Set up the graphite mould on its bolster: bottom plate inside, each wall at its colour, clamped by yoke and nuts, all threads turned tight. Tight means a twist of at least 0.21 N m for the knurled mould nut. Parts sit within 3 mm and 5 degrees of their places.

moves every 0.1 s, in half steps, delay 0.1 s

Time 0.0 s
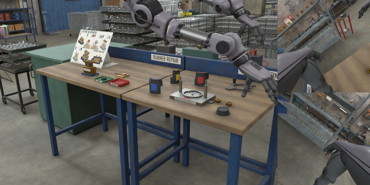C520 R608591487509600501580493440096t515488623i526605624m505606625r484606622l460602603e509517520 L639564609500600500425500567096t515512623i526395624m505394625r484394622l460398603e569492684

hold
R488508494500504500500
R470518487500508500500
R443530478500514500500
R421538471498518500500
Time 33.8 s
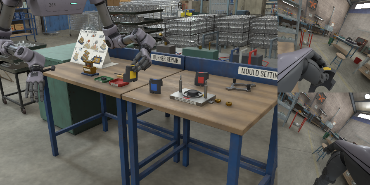C520 R378615561506595471523470407096t515488623i526605624m505606625r484606622l460602603e303555644 L489590595432557454444500583012t515466624i522439625m505440626r488457555l472460551e457570701

hold
hold
hold
hold
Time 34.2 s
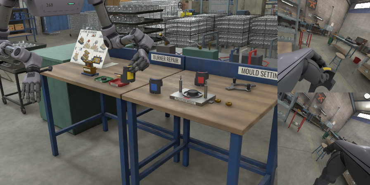C520 R377615561506596471522470407096t515488623i526605624m505606625r484606622l460602603e302555643 L488590595432557455445500583012t515466624i522439625m505440626r488457555l472460551e456570700

hold
Lt504474490m500516492
hold
hold
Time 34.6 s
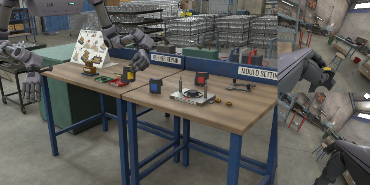C520 R377615561506596471522470407096t515488623i526605624m505606625r484606622l460602603e302555643 L488590595432557455445500583012t515466624i522439625m505440626r488457555l472460551e456570700

L512480502500498500500
L528460505500492500500
L558446510500486500500
L583448513500480500500t503475490i499513495
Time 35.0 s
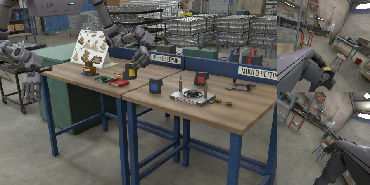C520 R377615561506596471522470407096t515488623i526605624m505606625r484606622l460602603e302555643 L494583595434557451440500580012t515466624i522439625m505440626r488457555l472460551e461567703

L603456514500474500500
L617466518500470500500
L621482520500470500500
L621492518500470500500
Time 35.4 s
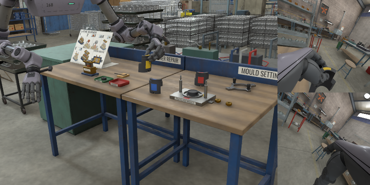C520 R377615561506596471522470407096t515488623i526605624m505606625r484606622l460602603e302555643 L517576599445557440426500567012t515466624i522439625m505440626r488457555l472460551e475559709

L621502518500468500500
L621512518500468500500
L621524518500468500500
L621530518500468498500
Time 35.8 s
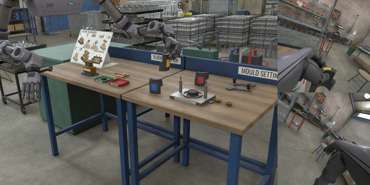C520 R377615561506596471522470407096t515488623i526605624m505606625r484606622l460602603e302555643 L542578602459557429413499550012t515466624i522439625m505440626r488457555l472460551e483555707

L617540518500468498500
L613548516500470500500
L601556515502474500500
L590564511502476500500
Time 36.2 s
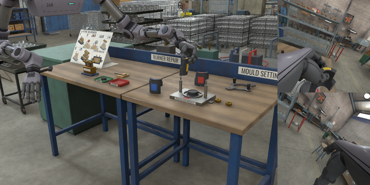C520 R377615561506595471522470407096t515488623i526605624m505606625r484606622l460602603e302555643 L566587605474557422405500532012t515466624i522439625m505440626r488457555l472460551e488555697

L570564508502480500500
L550558506500486498500
L528546503502490498500
L514530502
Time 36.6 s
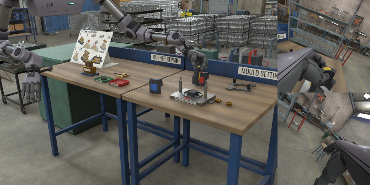C520 R377615561506595471522470407096t515488623i526605624m505606625r484606622l460602603e302555643 L578598607482557420402500521012t515466624i522439625m505440626r488457555l472460551e491553687

L506518500
L504508500
L502504500
hold
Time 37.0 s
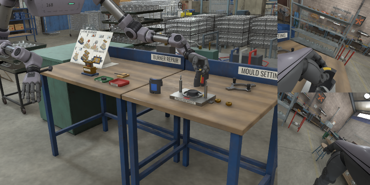C520 R377615561506596471522470407096t515488623i526605624m505606625r484606622l460602603e302555643 L579601607483558420402500521012t515466624i522439625m505440626r488457555l472460551e491553685

hold
hold
L502500498500492492500
L502500496499488484500
L500510496500490488500
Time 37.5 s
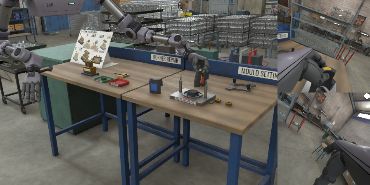C520 R377615561506595471522470407096t515488623i526605624m505606625r484606622l460602603e302555643 L579601607488558420402504517012t515466624i522439625m505440626r488457555l472460551e489555685

L500520498
L502528500
L500532500
L498532500
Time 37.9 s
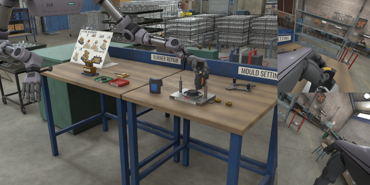C520 R377615561506595471522470407096t515488623i526605624m505606625r484606622l460602603e302555643 L579606606493559419401507514012t515466624i522439625m505440626r488457555l472460551e489555683

L500528500
L502522502
L502514500
L498506500
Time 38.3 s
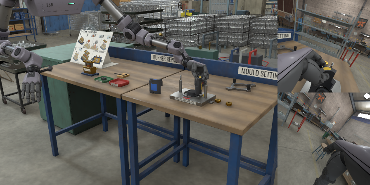C520 R377615561506595471522470407096t515488623i526605624m505606625r484606622l460602603e302555643 L579611606493558419401507514012t515466624i522439625m505440626r488457555l472460551e490554680

L496504500
L496502502
L498502502
L500504502
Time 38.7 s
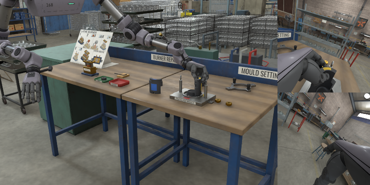C520 R377615561506596471522470407096t515488623i526605624m505606625r484606622l460602603e302555643 L578612606492559419401507514012t515466624i522439625m505440626r488457555l472460551e490554680

L500508500
L500510500t502475490m500517491
L500510500
L502508500
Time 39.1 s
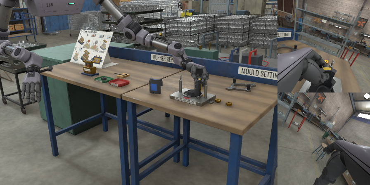C520 R377615561506595471522470407096t515488623i526605624m505606625r484606622l460602603e302555643 L578614606493559419401507514012t515466624i522439625m505440626r488457555l472460551e491553679

L502506500
L500504500
hold
hold
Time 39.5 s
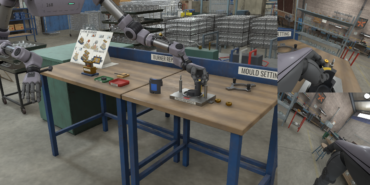C520 R377615561506595471522470407096t515488623i526605624m505606625r484606622l460602603e302555643 L578615606493558419401507514012t515466624i522439625m505440625r488457555l472460551e491553678

Lt501481493i499510496m500513493
Lt500493498i500503499m500505498
Lt500501500i500499500m500499500
hold
Li500499500m500499500
L500502500t500501500i500499500m500499500
Lt500503500i500497500m500497500
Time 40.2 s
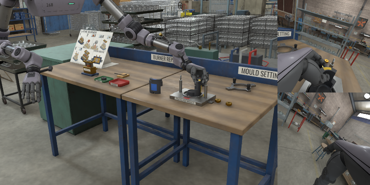C520 R377615561506595471522470407096t515488623i526605624m505606625r484606622l460602603e302555643 L578615606492559419401507514016t515469624i522437625m505438626r488457555l472460551e491553678

Lt500507500i501493500m500493500r500501503l500501502
Lt500509500i501492500m500491500r500501505l501502505
Lt500506500m500494500r500501506l501502507
Li500498500r500501505
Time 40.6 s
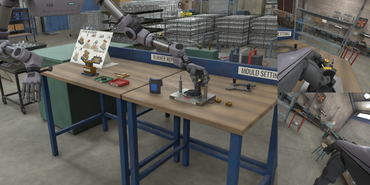C520 R377615561506595471522470407096t515488623i526605624m505606625r484606622l460602603e302555643 L578615606492559419401507514032t515477624i523429625m505429626r488458560l473462555e491553678

Lr500501505l500500504
Lr500501504
Lr500501503
L500498500
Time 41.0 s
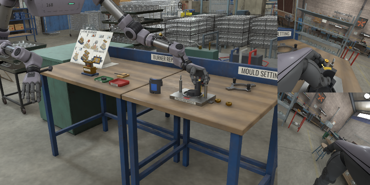C520 R377615561506595471522470407096t515488623i526605624m505606625r484606622l460602603e302555643 L578615606492559419401507514033t515477624i523429625m505429626r489460565l473462559e491553678

L500488500
L500476500
L500454502
L500438504502502498500
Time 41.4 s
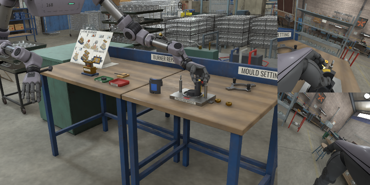C520 R377615561506596471522470407096t515488623i526605624m505606625r484606622l460602603e302555643 L578610606492559419401507515033t515477624i523429625m505429626r489460566l473462559e489555682

L500444514510508488500
L501462528519518475500
L501478542529526465500
L504490552537532457500
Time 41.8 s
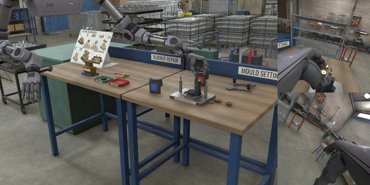C520 R377615561506596471522470407096t515488623i526605624m505606625r484606622l460602603e302555643 L579602612494570429406519527033t515477624i523429625m505429626r489460566l473462559e488555691

L502498554538534455500
L502500556538538453500
L500500556536538455500
L502500556534538455500
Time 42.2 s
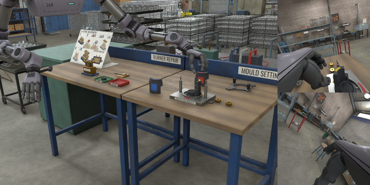C520 R377615561506596471522470407096t515488623i526605624m505606625r484606622l460602603e302555643 L579602624505587451426536557033t515477624i523429625m505429626r489460566l473462559e490552700

L500502556534538455500
L500502556534540453500
L500502556534542453500
L500504556532542453500
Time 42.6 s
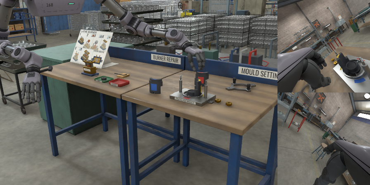C520 R377615561506596471522470407096t515488623i526605624m505606625r484606622l460602603e302555643 L580603636524592469459539582033t515477624i523429625m505429626r489460566l473462559e491548710

L500504556530542453500
L498504558530542453500
L498504558528542453500
L500506556526542455500
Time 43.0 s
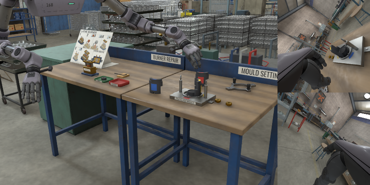C520 R377615561506596471522470407096t515488623i526605624m505606625r484606622l460602603e302555643 L581603649546586478497527596033t515477624i523429625m505429626r489460566l473462559e492541719

L500506554525542457500
L502506548521538461500
L501506542517532465500
L501504532513524474500
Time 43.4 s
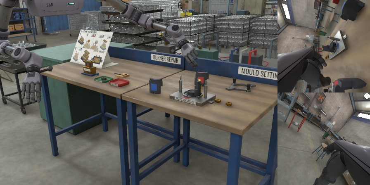C520 R377615561506596471522470407096t515488623i526605624m505606625r484606622l460602603e302555643 L582604659563574475528508596033t515477624i523429625m505429626r489460566l473462559e494535725

L499502522509516482500
L500500514506510490500
L500502508504506494500
hold
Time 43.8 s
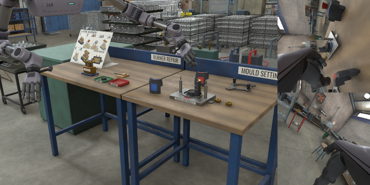C520 R377615561506596471522470407096t515488623i526605624m505606625r484606622l460602603e302555643 L582604662568569473536501593033t515477624i523429625m505429626r489460566l473462559e494534727

hold
hold
L514514498500502500500t500502500i500498500m500498499
L528530493
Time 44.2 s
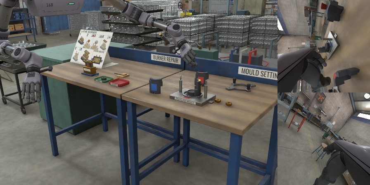C520 R377615561506596471522470407096t515488623i526605624m505606625r484606622l460602603e302555643 L583605662568568473537500593034t515478624i523429625m505429626r489460566l473462559e494535725

L534544487m500498500
L532548489
L524548491
L516546495
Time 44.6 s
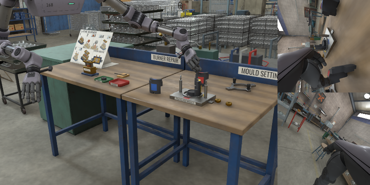C520 R377615561506595471522470407096t515488623i526605624m505606625r484606622l460602603e302555643 L589614660568568472538501593037t515479624i523427625m505427625r489460566l473462559e498541708

L508536498
L502524500
L500514500
L500508500
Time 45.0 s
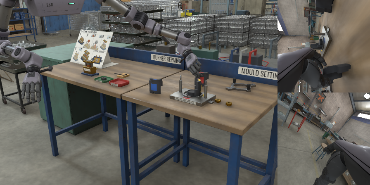C520 R377615561506595471522470407096t515488623i526605624m505606625r484606622l460602603e302555643 L590620659568568472538500593037t515479624i523427625m505427626r489460566l473462559e501541699

hold
hold
hold
Lt500498500i500502500m500502500
Lt500494500i500505500m500506500
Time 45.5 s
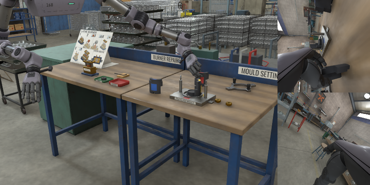C520 R377615561506596471522470407096t515488623i526605624m505606625r484606622l460602603e302555643 L590620659568568473537500593037t515479624i523427625m505427626r489460566l473462559e502540698

Lt500491500i499508500m500509500
Lt500489500i499510500m500511500
Li499508500m500505500
Lt501490497i500506499m500506498r500500499l500500499
